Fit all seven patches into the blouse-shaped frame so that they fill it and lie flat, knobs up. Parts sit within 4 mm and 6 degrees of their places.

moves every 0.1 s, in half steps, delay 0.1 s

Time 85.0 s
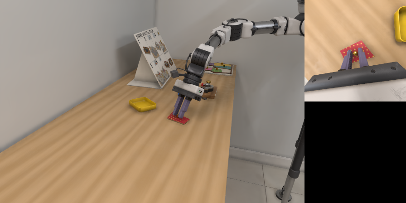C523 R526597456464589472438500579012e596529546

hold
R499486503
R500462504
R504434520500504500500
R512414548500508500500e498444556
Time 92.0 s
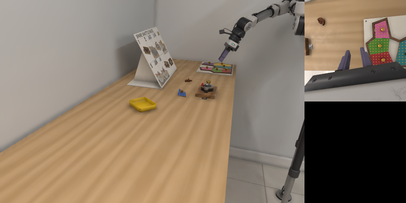C523 R603578604456589506514500599030e708498634

R419500396499468498500e364504510
R420500398500468500500
R421500400500468500500
R421500400500468500500
R421502400500468500500
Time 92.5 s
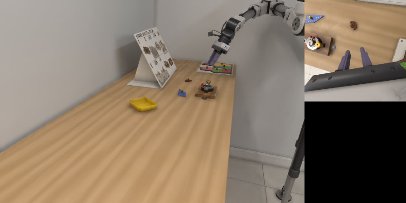C523 R579578574457590492482500598030e667502635

R420502398500468500500e377510462
R420500398499468498500
R421500400499468498500
R421502400500468500500
R422504401500470500500e402518437
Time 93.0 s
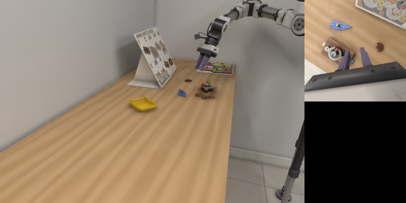C523 R558578548462591481455500589030e637507623

R432510412500472500500
R446518429500478500500
R466526457500486500500
R482530480501494502500
R494520494501498502500
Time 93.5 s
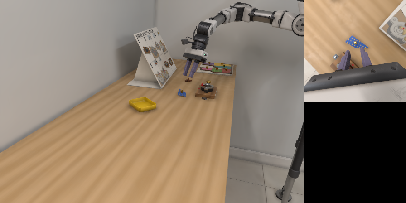C523 R544582530468591474438501579030e621513611

R499508498
hold
hold
hold
R490524494
R480546488e481522481
